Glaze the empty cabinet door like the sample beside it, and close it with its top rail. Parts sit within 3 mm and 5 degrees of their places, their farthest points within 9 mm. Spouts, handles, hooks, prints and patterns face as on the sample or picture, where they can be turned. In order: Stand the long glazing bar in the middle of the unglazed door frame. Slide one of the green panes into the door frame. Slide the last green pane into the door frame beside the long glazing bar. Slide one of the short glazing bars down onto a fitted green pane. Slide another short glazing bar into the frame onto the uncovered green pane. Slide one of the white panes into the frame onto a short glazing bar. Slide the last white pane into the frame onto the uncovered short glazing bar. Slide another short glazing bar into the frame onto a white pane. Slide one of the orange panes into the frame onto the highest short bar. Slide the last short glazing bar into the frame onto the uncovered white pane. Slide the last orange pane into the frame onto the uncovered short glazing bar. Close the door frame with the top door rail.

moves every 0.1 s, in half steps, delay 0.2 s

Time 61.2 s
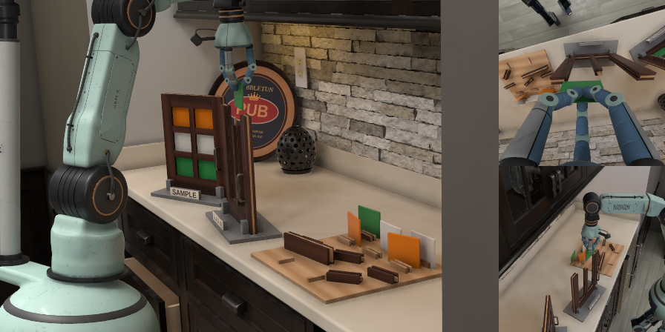C512 R489557749502600500530500595002t500493647i507504647m490506647e435510682

R500500500500500500500
R500500500
hold
hold
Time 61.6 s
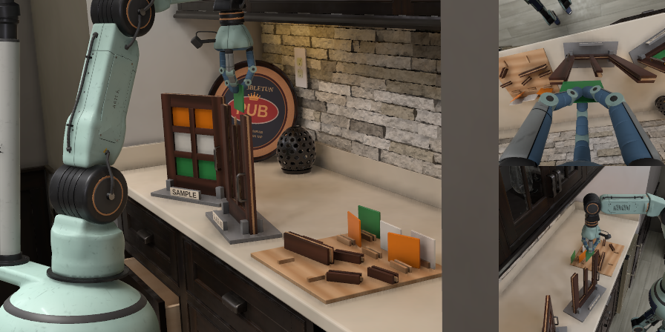C512 R489558749502600501528499596002t500493647i507504647m490506647e435509681

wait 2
R498504500
R498510500
R500518500
R500524500
R500530498
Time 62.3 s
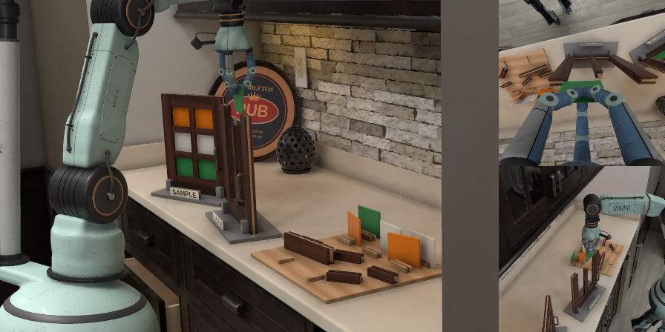C512 R489559749502600501528499596002t500493647i507504647m490506647e435509681

R500532498
R500530500
R500518500
R500506500
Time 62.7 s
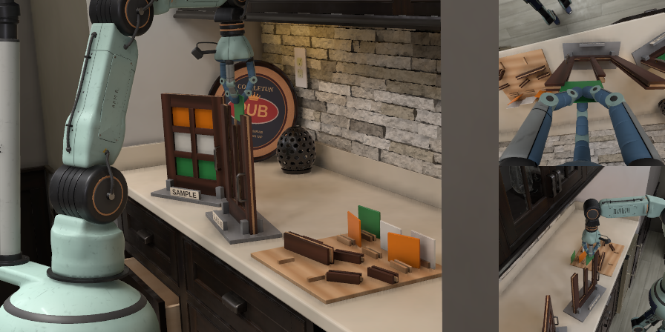C512 R489566749502600500528499596002t500493647i507504647m490506647e434509681

hold
hold
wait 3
R500500500500504500500
R502500500
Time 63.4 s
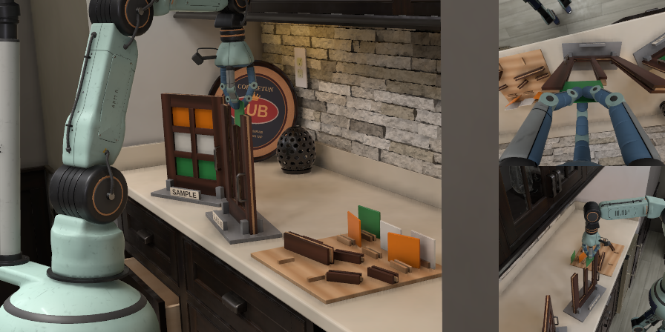C512 R489568749502600501528499596002t500493647i507504647m490506647e434509681

hold
R500500500500502500500
hold
hold
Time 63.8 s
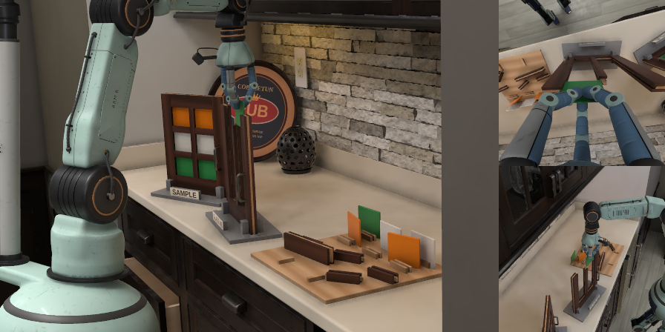C512 R490568749502600501530499595002t500493647i507504647m490506647e434509681

hold
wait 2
R500500500500498500500
R498500500500496500500
R498500500500496500500
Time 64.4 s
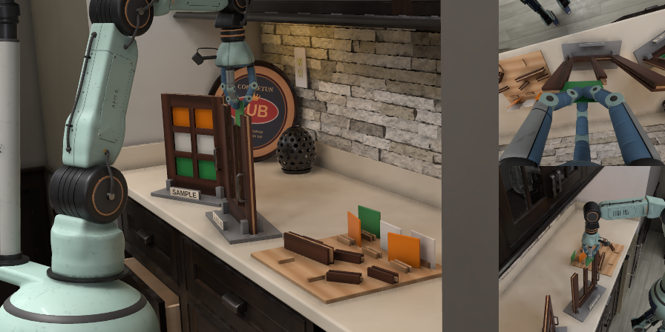C512 R490568749502600501530499595002t500493647i507504647m490506647e434509681

hold
hold
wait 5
R502500500500502500500
R502504500
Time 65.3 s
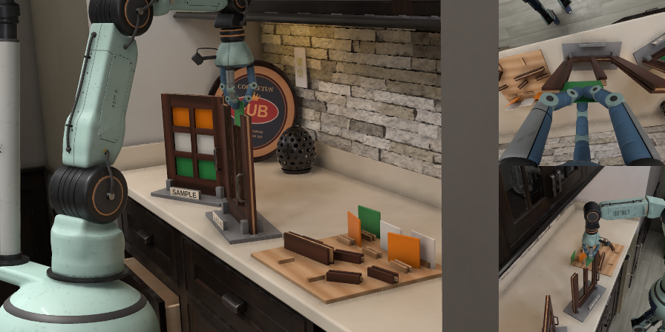C512 R489568749502600501528499596002t500493647i507504647m490506647e434509680

R500508500500502500500
R500512500
R500514500
R500510500
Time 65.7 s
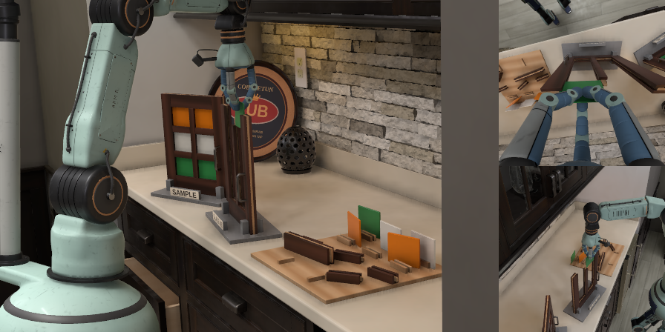C512 R490569749502600501530499596002t500493647i507504647m490506647e434509681

R500504500
hold
hold
hold
hold
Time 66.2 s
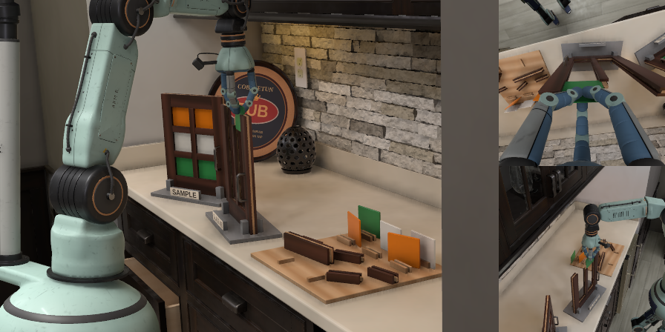C512 R490571749502600501530499596002t500493647i507504647m490506647e434509681

hold
R500520500501502496500
R498542500502504490500
R497550497505502481500
R493552496507502471500
R493550496510500467500
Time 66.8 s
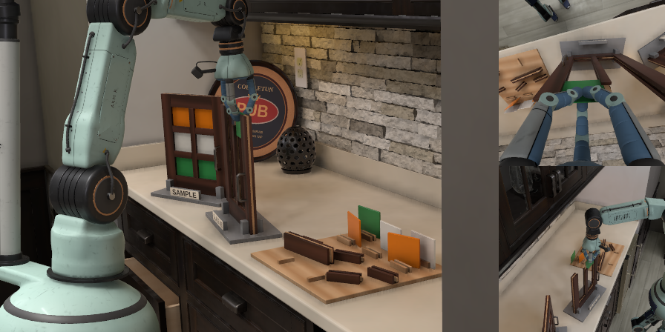C512 R490577749507600502531496595002t500493647i507504647m490506647e433509680

R493550496510500467500
R495550497509500469500
R494554499506500473500i495497497
R496566499504500482500i495498497m508494495
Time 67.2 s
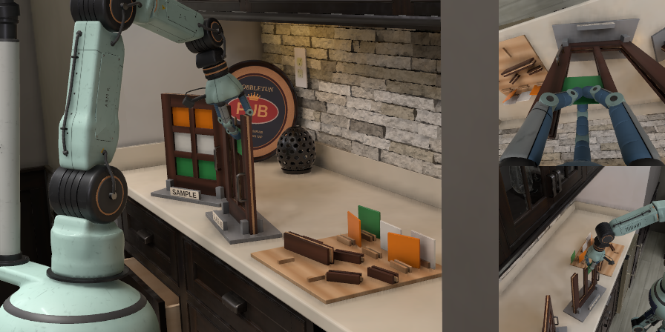C512 R489588749530595508529483594002t500493647i508504647m490507648e427506673

R499578498
R499584498i495499498
R499582498m509493495
R499582498
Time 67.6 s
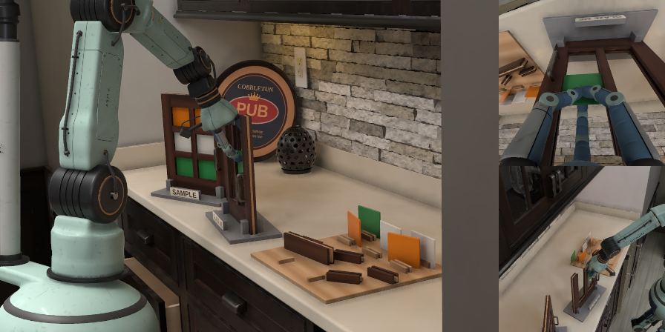C512 R489603749540591510527478594003t500494647i508503647m489508648e426506673

R500574498i495499498
R500558498i495500498
R499536498i495498497m508494496
R499516498
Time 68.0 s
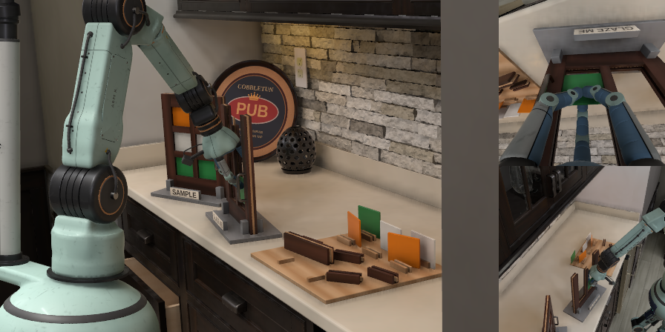C512 R489619749540591510527478594003t500494647i508504647m489508648e431509681

Rt500503499i496498498m506495497
Rt500501500i499499500m502498499
Rt500498500i501500500m499500500
Rt500496500i503501500m498501500
Rt500494500i505502500m496502499
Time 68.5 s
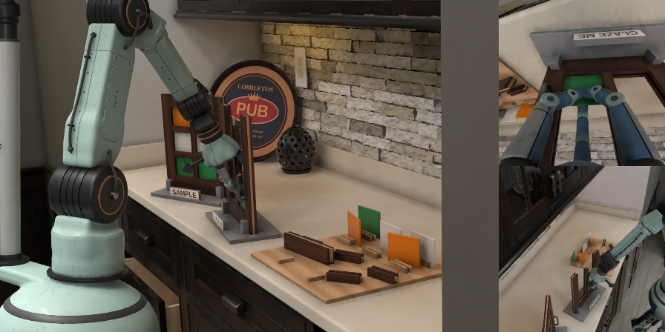C512 R489623749540591510527478594004t500494647i508505647m488509649e432510684

Rt500490500i507504500m493503498
Rm494501498
Rm499499499
Rm502498500
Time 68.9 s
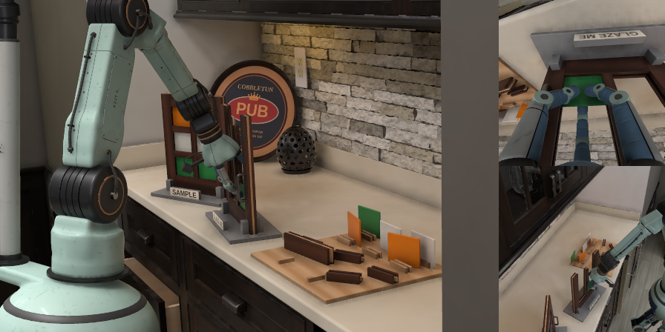C512 R489623748540591510527478594017t500485647i513507647m483511647e432510684

hold
Rm502499500
hold
hold
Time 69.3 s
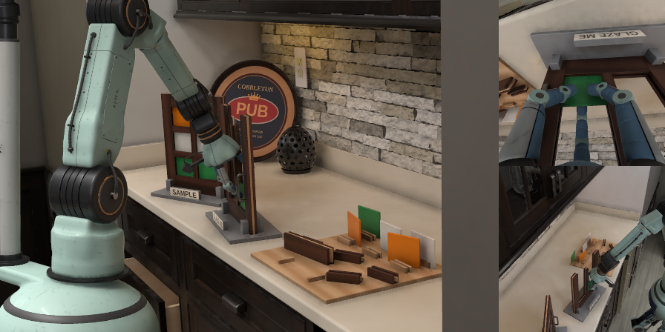C512 R489623748540591510527478594020t500482647i516509647m483510647e432510684

R498478500
R492458498
R469460491
R446474483
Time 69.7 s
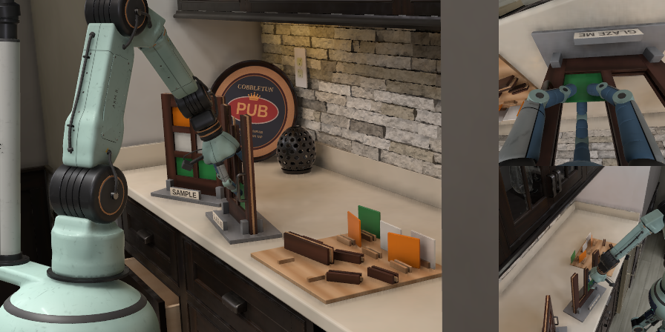C512 R488620748540591510527478594020t500482647i516509647m484509647e432509683

R428484481
R425490478
R452496487
R485500494
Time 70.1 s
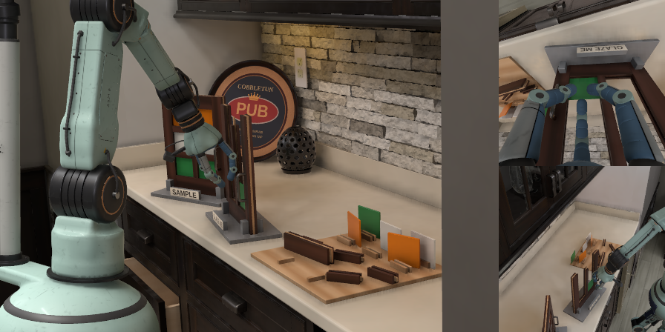C512 R476614745540591510527477594020t500482647i516509647m484509647e426506674

hold
hold
hold
hold
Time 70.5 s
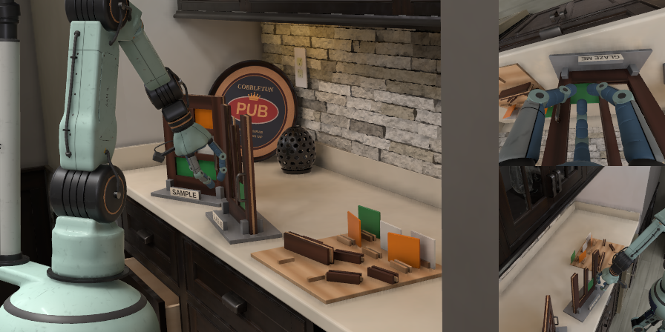C512 R472614744540591510527478594020t500482647i516509647m484509647e424505671

hold
R491500461499496504500t500495500i504503500m496502500
R486498421496492509500
R511498408495492511500
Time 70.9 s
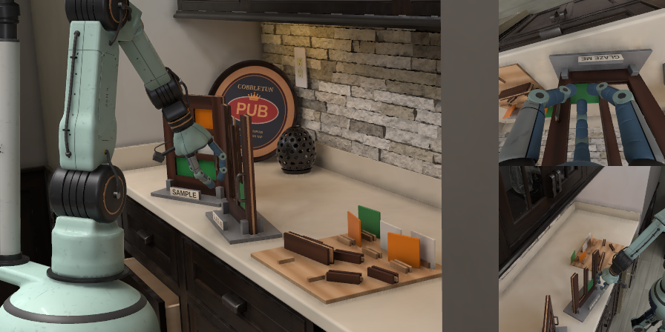C512 R472614743539591510527478594020t500482647i516509647m484509647e424505671

R549500415495492511500i502501500
R580502437495492511500
R596502457493492511500
R608502470493492511500
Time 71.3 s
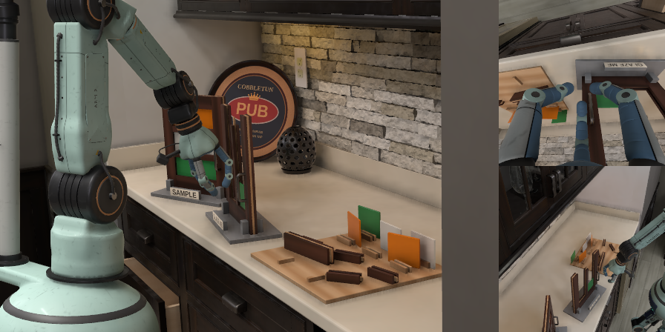C512 R477614724531594510522482596029t500477647i520511647m480511647e419504660

R612502479493492511500
R614504486494492509500
R611506491496492509500
R610506495496492509500
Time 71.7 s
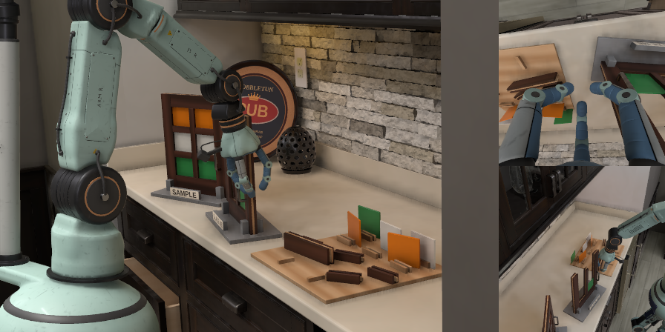C512 R500614718522597508517488598029t500477647i520511647m480511647e426505668

R613508498494492509500
R613510502494492509500
R610510503496492509500
R612510505496490509500
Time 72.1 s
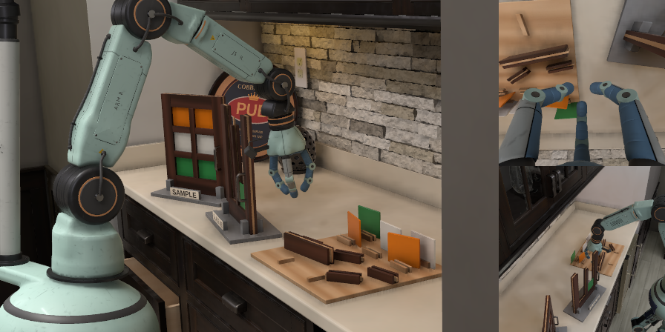C512 R524616716514599505512493599029t500477647i520511647m480511647e445511677

R611512507496490509500
R609516509496492509500
R602518511496494507500
R584520511497494505500
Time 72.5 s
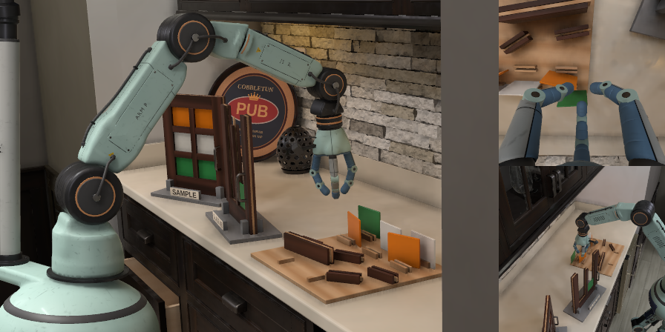C512 R548618717505600502505497600029t500477647i520511647m480511647e466525683

R563520511497494503500
R536512506
hold
R500498500
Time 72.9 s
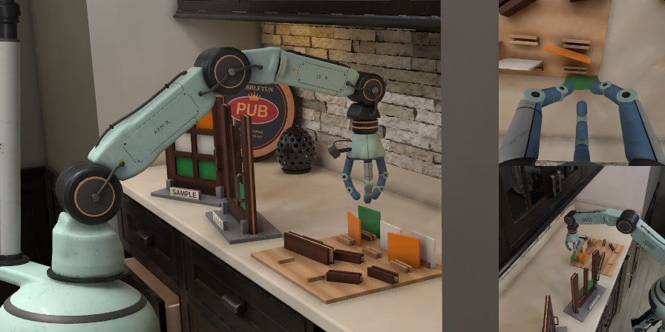C512 R564623719500600500501500600029t500477647i520511647m480511647e484543687

hold
R500500500500500500500
hold
hold
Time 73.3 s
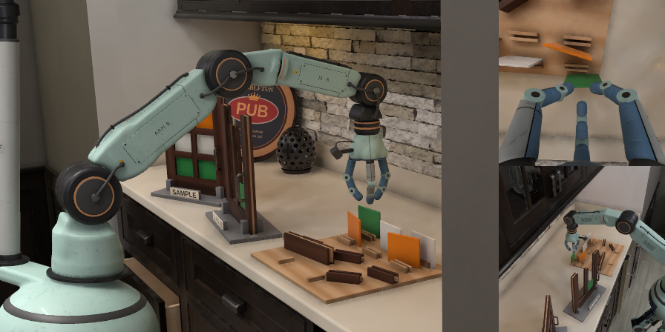C512 R564623719500600500501500600029t500477647i520511647m480511647e485545688

R500512502500498500500
R497526503
R497532503500498500500
R498532501
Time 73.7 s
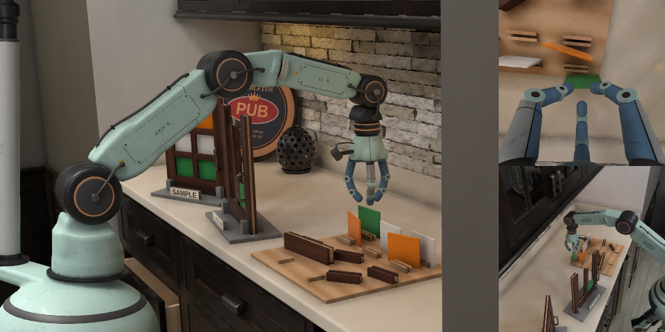C512 R564624719500600500500500600029t500477647i520511647m480511647e485545688

R500530502
R500528502
R500518500
hold
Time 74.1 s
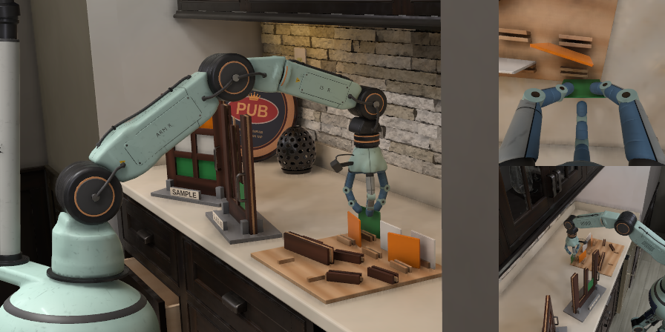C512 R564631720500600500500500600029t500477647i520511647m480511647e486547688

hold
Rt500505500i495497500m505497500
hold
Rt500505500i495497500m505497500
Rt500505500i495497500m505497500
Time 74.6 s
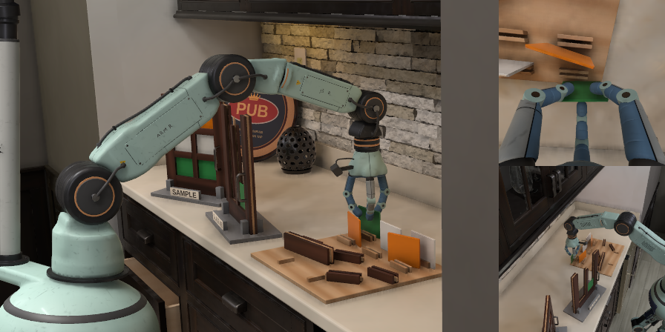C512 R564633720500600500500500600028t500478647i519511647m481511647e486547689

Rt500505500i495497500m505497500
Rt500505500i495497500m505497500
Rt500505500i495497500m506497500
Rt500505500i495497500m506497500
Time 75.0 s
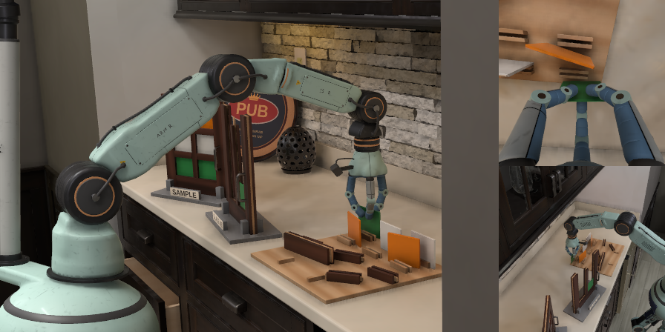C512 R564633720500600500500500600013t500485647i513507647m487507647e486547689

Rt500505500i494497499m501499499
Rt500506499i499500499
Rt500503498i496498497m507496496
Rt500503498i494497497m511494495
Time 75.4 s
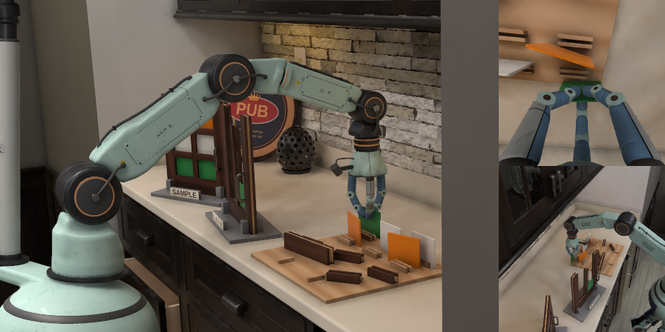C512 R564633720500600500500500600005t500490647i509504648m490506648e486547689

hold
Ri494499497m508495496
Rt500503498i494500497
hold
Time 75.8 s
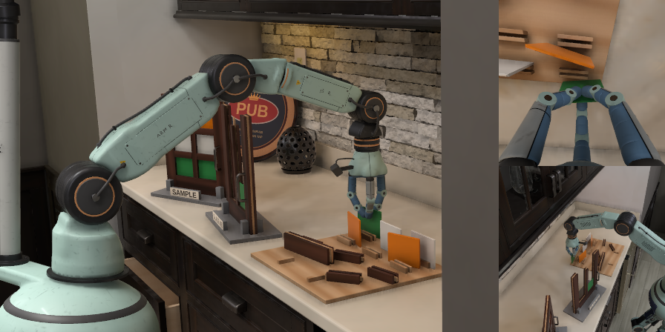C512 R564633720500600500500500600002t500491647i508503647m491505648e486547689

hold
R500486500
R500470500
R500464500
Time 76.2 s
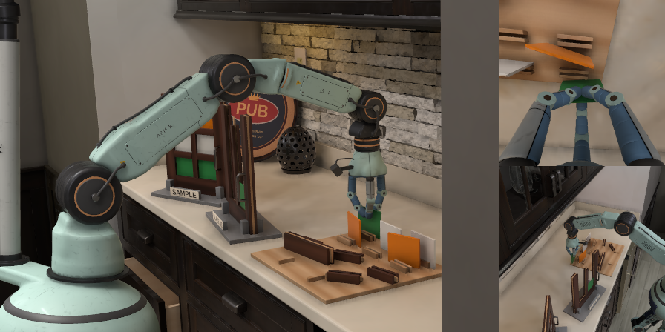C512 R564633720500600500500500600002t500491646i508503646m491505648e486547689

R500468500
R500480500
hold
hold
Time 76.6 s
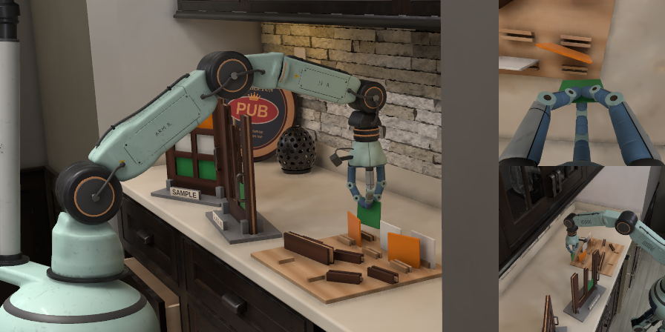C512 R564626720500600500500500600002t500491646i508503646m491505648e485545688

Ri494501498
hold
hold
hold
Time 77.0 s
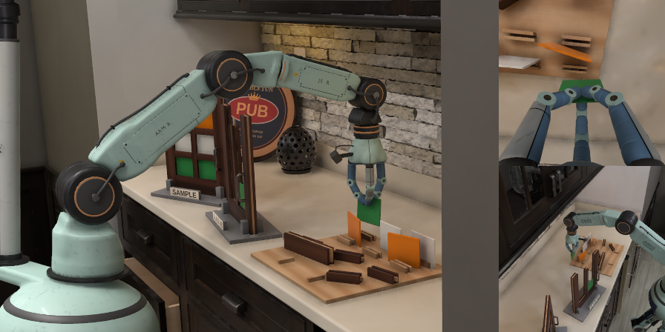C512 R564625720500600500500500600002t500491646i507503646m491505648e485545688

R468478507505502487500
R435454514508506475500
R415432519508508475500
R418428524506508481500
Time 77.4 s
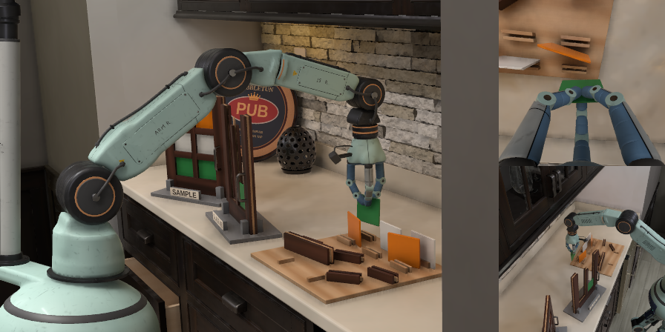C512 R562624721504600501500499600003t500491646i507503647m491505648e481540688

R429426531506506485500
R433424534505506489500
R432420536504508491500
R436418536504508493500
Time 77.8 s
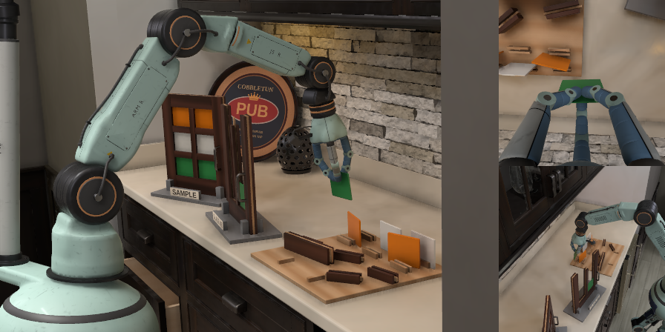C512 R545609726520598506505493600003t500491646i507503647m491505648e459520684

R440420539505508497500
R441420542505508497500
R442420544502506499500
R442420546502506500500
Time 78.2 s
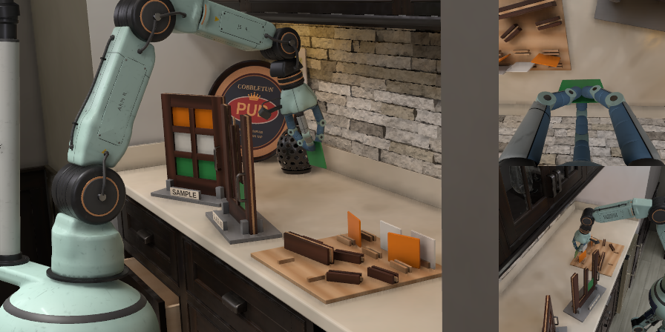C512 R531591734527596508511489599002t500491646i507503647m491505648e445512681

R440424548501508502500
R439426549501508504500
R438430553503508507500
R435436557500506508500
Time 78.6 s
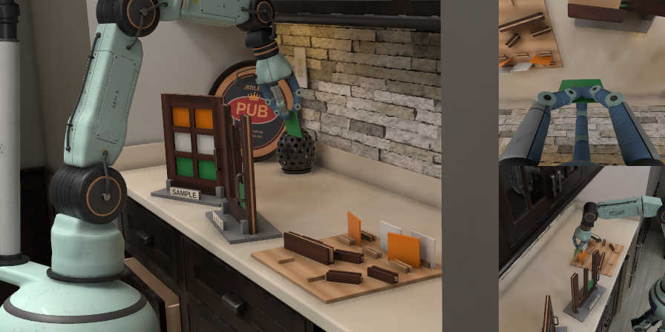C512 R518573744528596508516487598002t500491646i507503647m491505648e437510679

R431444558500506510500
R426452561499508512500
R426468561499508514500i495500499m509495496
R427484557498506518500
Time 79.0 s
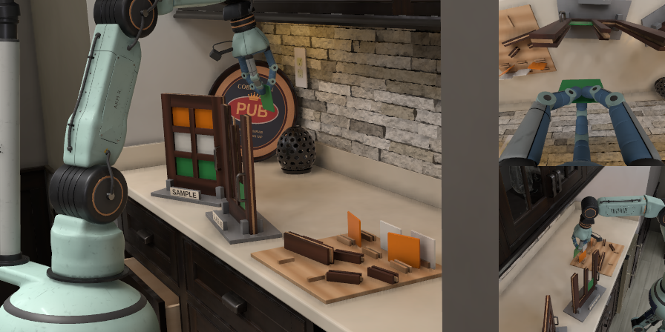C512 R503559756523597507522488597002t500491646i507504647m491505648e436510684

R438498547495506519500
R451506536495504519500
R473508520497502514500
hold
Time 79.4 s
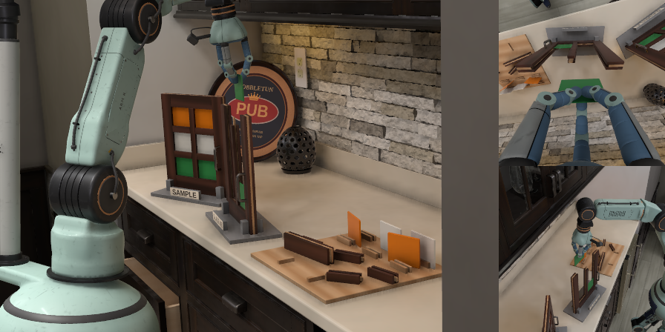C512 R488555768512599504529493596003t500491646i507503647m490505648e438514693

hold
hold
hold
hold
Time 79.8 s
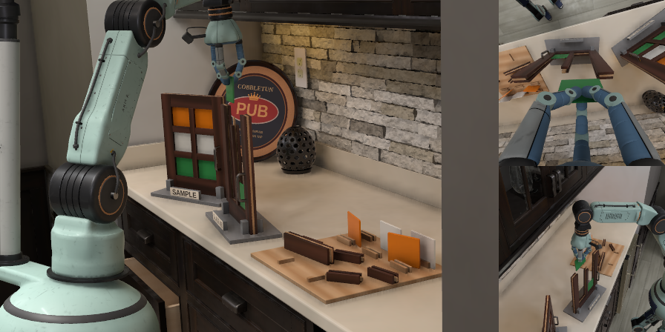C512 R484556770506600503530496595003t500491646i507503647m490505648e439516696

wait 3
R496510499506502499500
R494518499511504498500
R495512497507504497500
R498504500t499502499i494500497m510495495
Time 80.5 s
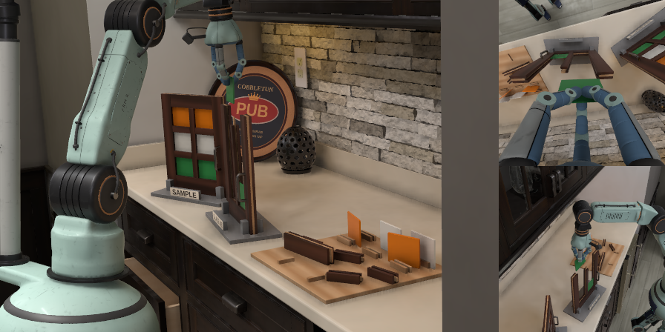C512 R484557771506600504530494595003t500491646i507503647m490505648e438515694

hold
hold
hold
hold
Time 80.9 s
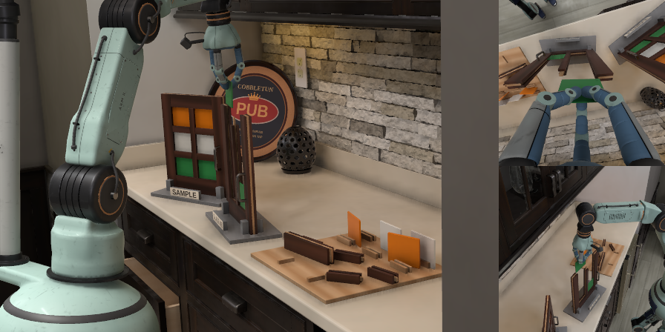C512 R483558770507599507532491594002t500491646i507503647m491505648e437514692

hold
hold
R498502500498498500500
R499504498497498497500
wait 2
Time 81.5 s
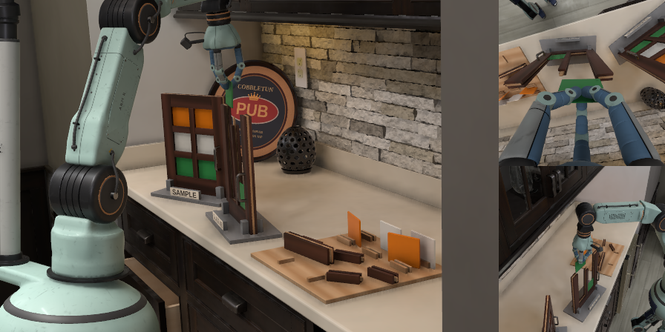C512 R483558770507600507531491595002t500491646i507503647m491505648e437514692

hold
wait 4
R500502500
R502504500
R502508500
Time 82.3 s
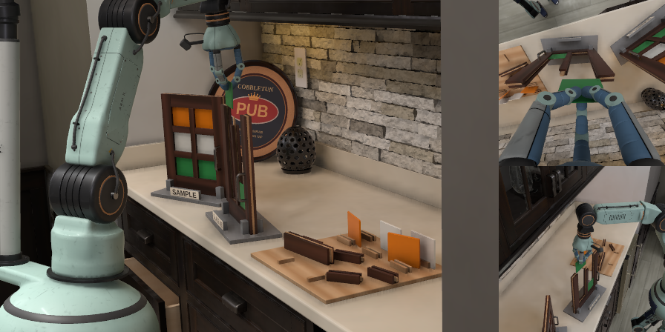C512 R483559770508599506531492595002t500491646i507503647m491505648e436514692

R500516502
R498524501498500500500
R498530501
R500532502
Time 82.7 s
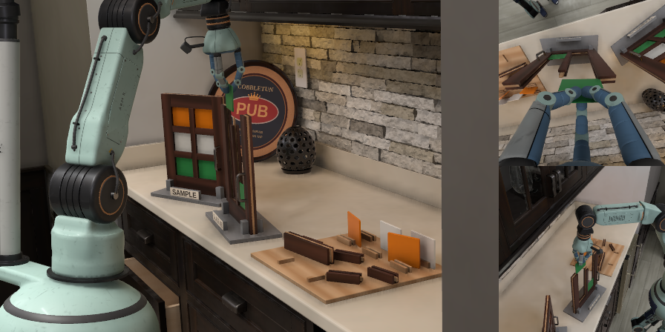C512 R483562770508599506531492595002t500491646i507503647m491505648e436514692

R500530502498500500500
R500518500
hold
R500500500
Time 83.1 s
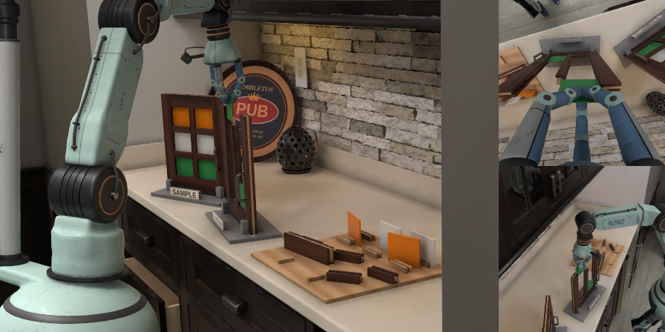C512 R483568771509600504531494595002t500491646i507503647m491505648e436514692

Ri495501498
hold
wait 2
R500506500
R500512500
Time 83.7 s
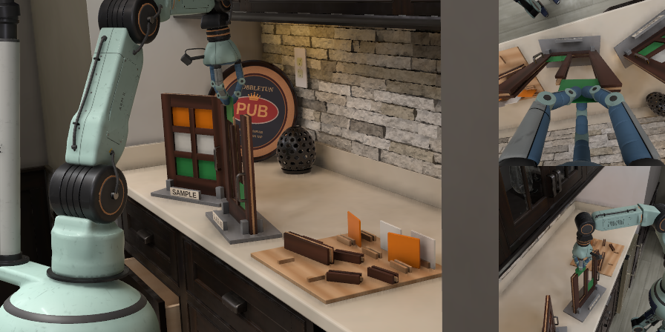C512 R483568771509600504531494595003t500491646i507503647m491505648e436514692

R500514500
R500512500
R500508500
hold
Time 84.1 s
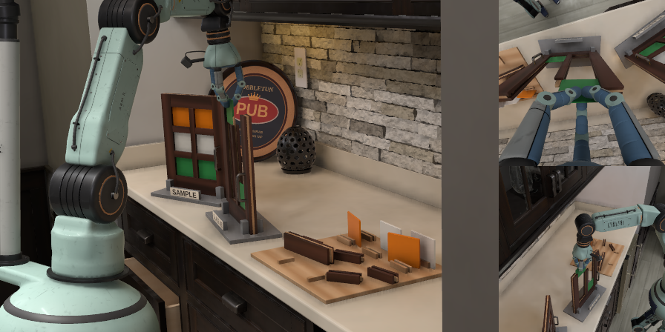C512 R483570771509600504531494595003t500491646i507503647m491505648e436514692

hold
hold
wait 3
R500520500501494496500
R502542499502490490500
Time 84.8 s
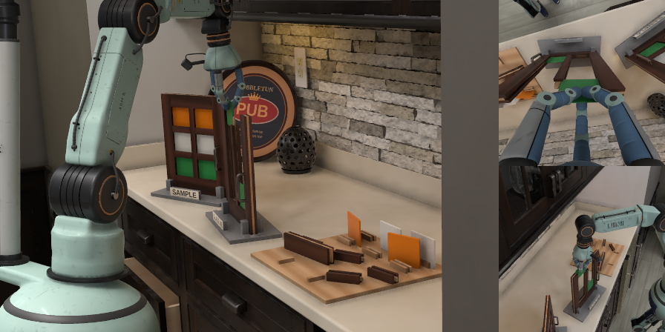C512 R483571771509600504531494595003t500491646i507503647m491505648e436514692

R499552498505492481500
R495552497509498471500t500504498i494498497m508496495
R493548496510500467500
R494548499510500467500
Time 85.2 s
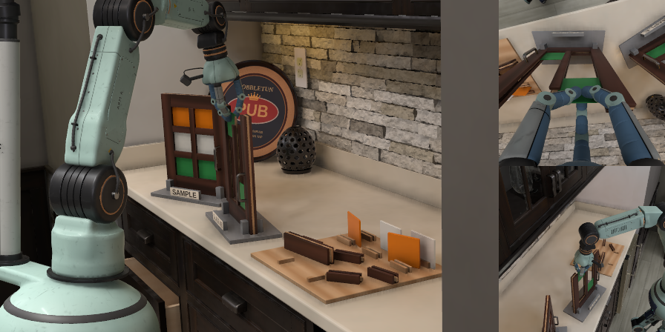C512 R483580771519598507525488596003t500491646i508503647m491505648e434512690

R494552499507500469500
R494556499506500473500
R496566499506498485500
R500576500503498495500t500503499
